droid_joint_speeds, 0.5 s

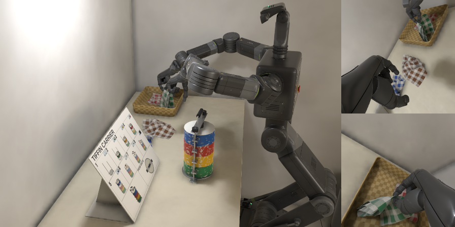R joints 98 31 -107 78 64 -52 60, 644 -166 138, 3 0 -100, 100 0 3, 0, tips 12 39 123, 18 52 125, 6 45 63, -10 43 56, -22 42 51. L joints 124 51 -113 124 78 -56 54, 434 136 248, 0 0 -100, -91 42 0, 36, tips 15 -12 125, 15 -82 126, 6 -44 74, -10 -40 66, -21 -39 60. Torso joints 295. Base. Camera -140 1652 954, 34 -83 -44, -93 -38 0

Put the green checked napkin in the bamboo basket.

[-0.10, -0.14, 0.02, -0.28, 0.03, 0.09, -0.12, 1.00, 0.000, 0.000, 0.000, 0.000, 0.000, 0.000, 0.000, 0.000, 0.000, 0.000, 0.000, 0.000, 0.000, 0.000, 0.000, 0.00, 0.00, 0.00, 0.00, 0.00, 0.00, 0.00, 0.62, 0.000, 0.000, 0.000, 0.000, 0.000, 0.000, 0.000, 0.000, 0.000, 0.000, 0.000, 0.000, 0.000, 0.000, 0.000, 0.000, 0.000, 0.000, 0.000]
